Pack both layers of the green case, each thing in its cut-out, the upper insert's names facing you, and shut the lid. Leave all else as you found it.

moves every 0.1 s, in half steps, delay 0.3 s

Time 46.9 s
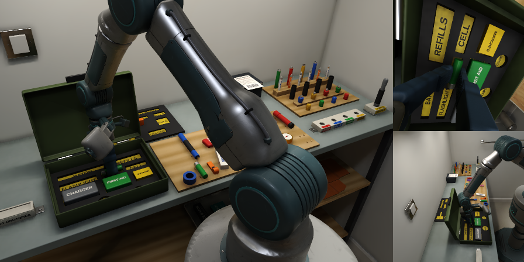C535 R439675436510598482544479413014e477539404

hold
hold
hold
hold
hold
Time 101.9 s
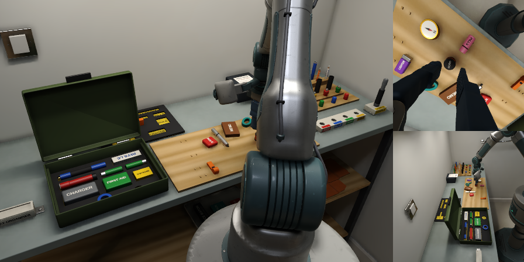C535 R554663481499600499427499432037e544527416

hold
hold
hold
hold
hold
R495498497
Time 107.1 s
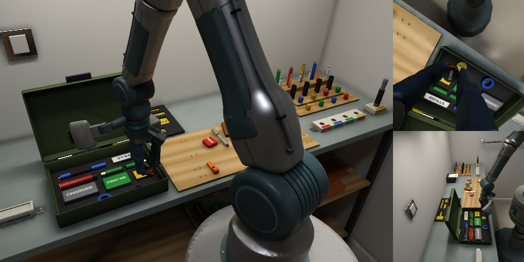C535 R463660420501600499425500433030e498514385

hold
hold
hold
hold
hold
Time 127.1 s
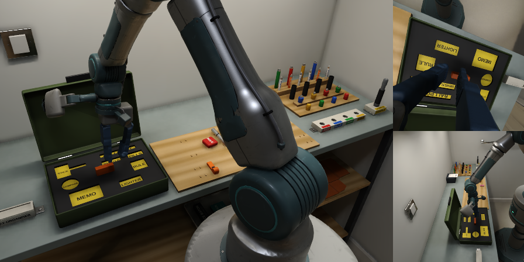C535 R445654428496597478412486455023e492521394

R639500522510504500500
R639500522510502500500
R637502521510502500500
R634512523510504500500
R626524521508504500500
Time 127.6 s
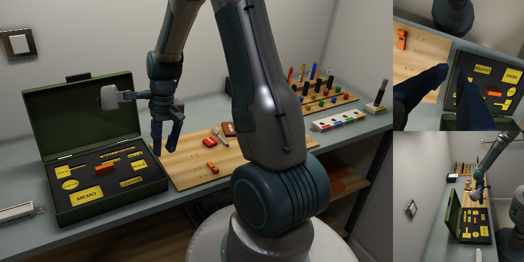C535 R478653434492599486411487457023e510513393

R601546516506502499500
R569560511504502499500
R534558505505502497500
R512544503
R500524498
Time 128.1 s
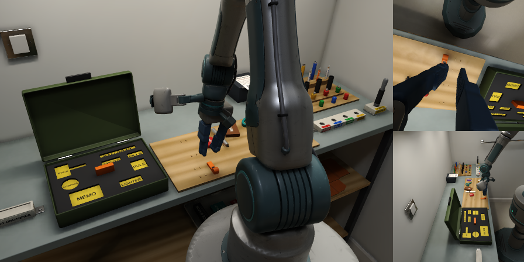C535 R509658440490599493410488458023e525512396

hold
hold
hold
R500498498
hold
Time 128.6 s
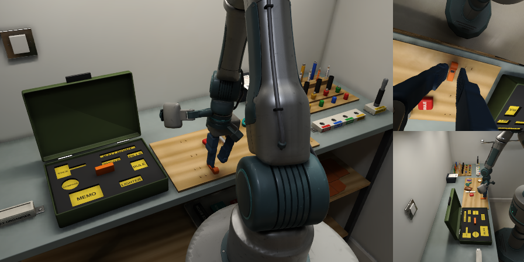C535 R514668441491599495409490459023e526517404

hold
R498498498
R497498495
hold
R498498498
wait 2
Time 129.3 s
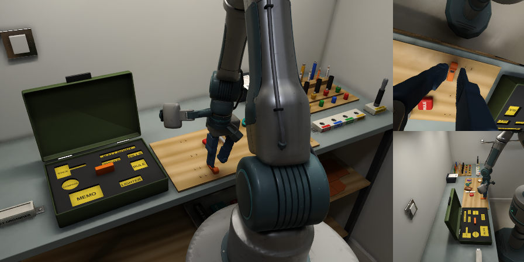C535 R514668440491599495409490459023e526517404

R499512496
R499526496
R499532496
R500526498
R502518498
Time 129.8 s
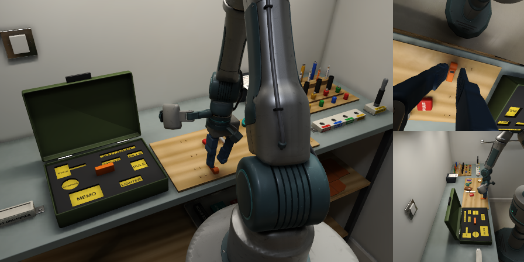C535 R513669440491599495409490459023e526517404

R502512498
R502508498
R500504498
hold
hold
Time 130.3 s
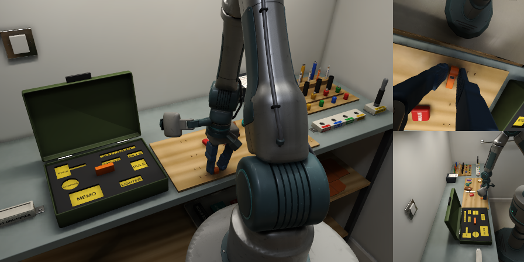C535 R514675440491599495409490459023e525522410

R500498498500500500491
hold
hold
hold
R498498498500500500497
hold
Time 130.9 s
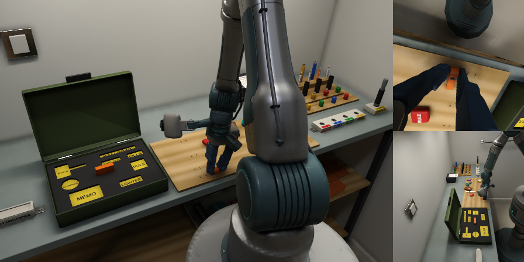C535 R514676440491599495409490459016e525522411

hold
hold
R500474498502498500500
R498448498502492500500
R484414497500476500500
R466400497500458500500
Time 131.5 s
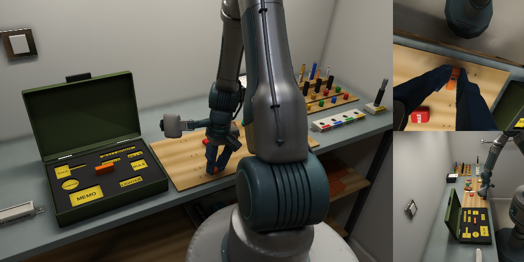C535 R514676440491599495409490459015e525522411

R433406500500442500500
R404426500498432500500
R383454502498426500500
R377476502500424500500
R380492499500424500500
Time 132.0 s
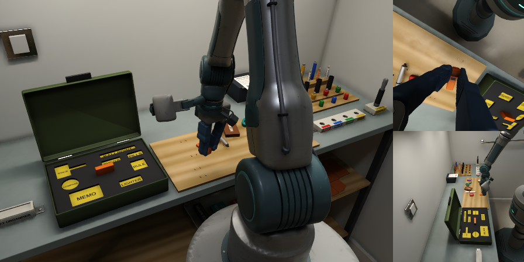C535 R505655440492599493427490433015e524512395

R380496499500424502500
R377500500498424502500
R375500502500424502500
R373504501500428502500
R377508500500432502500
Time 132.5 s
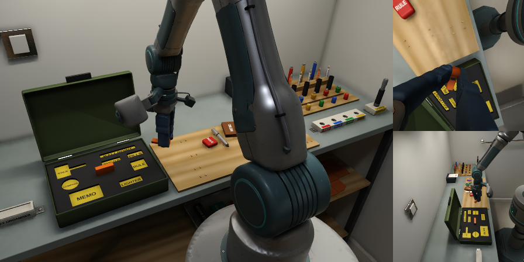C535 R475651441499599490483490402015e509514393

R394520500500446502500
R416528500500458502500
R453534500500476502500
R484532501502488502500
R500522500502496502500
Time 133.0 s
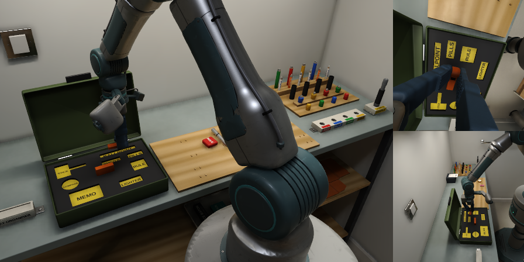C535 R446654441505599490538489408015e491523396

hold
hold
hold
hold
hold
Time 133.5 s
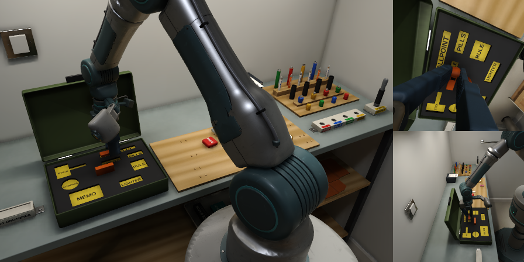C535 R441660442505599491547490412015e485528398

R504496499
R506496499
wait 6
R502516500498500498500
R502534500
R502538498
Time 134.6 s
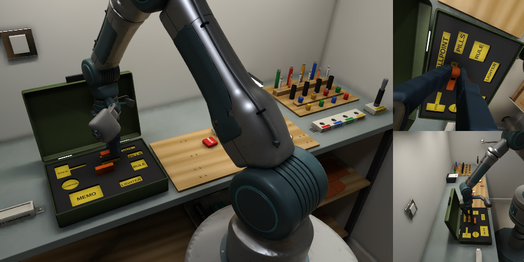C535 R442660442505599491546490412015e486528398

R502526498
R502510498
R502504498500500500503
hold
hold
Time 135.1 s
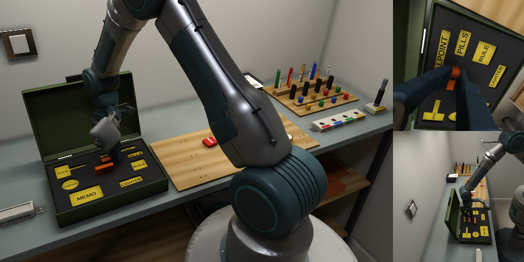C535 R442667442506599490546488412015e483532401

hold
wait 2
R504474499
R512454501500502500508
R545444508500514500500
R585454516498526500500
